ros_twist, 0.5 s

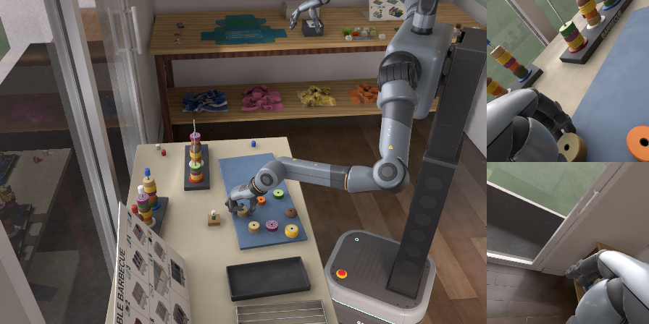R 542 -271 393, 0 0 -100, 100 0 0, 96, tips 17 -13 122, 29 106 123, 6 107 125, -18 107 121. L 442 501 29, 0 0 -100, -99 -13 0, 34, tips 16 -21 123, 26 -71 124, 6 -71 124, -13 -40 67. Base. Camera -119 1554 1121, 38 -71 -60, -89 -46 -1

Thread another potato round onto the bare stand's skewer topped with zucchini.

right_twist: {linear: {x: 0.000, y: 0.000, z: 0.000}, angular: {x: 0.00, y: 0.00, z: 0.00}}
right_gripper: {position: 0.096}
right_thumb: {thumb_x: 0.000, thumb_y: 0.000, thumb_z: 0.000}
right_index: {index_x: 0.000, index_y: 0.000, index_z: 0.000}
right_middle: {middle_x: 0.000, middle_y: 0.000, middle_z: 0.000}
right_ring: {ring_x: 0.000, ring_y: 0.000, ring_z: 0.000}
left_twist: {linear: {x: 0.001, y: -0.001, z: 0.027}, angular: {x: 0.00, y: 0.00, z: 0.00}}
left_gripper: {position: 0.017}
left_thumb: {thumb_x: 0.001, thumb_y: -0.013, thumb_z: -0.001}
left_index: {index_x: 0.000, index_y: 0.005, index_z: -0.002}
left_middle: {middle_x: 0.000, middle_y: 0.009, middle_z: -0.002}
left_ring: {ring_x: 0.000, ring_y: 0.000, ring_z: -0.012}
cmd_vel: {linear: {x: 0.000, y: 0.000}, angular: {z: 0.000}}
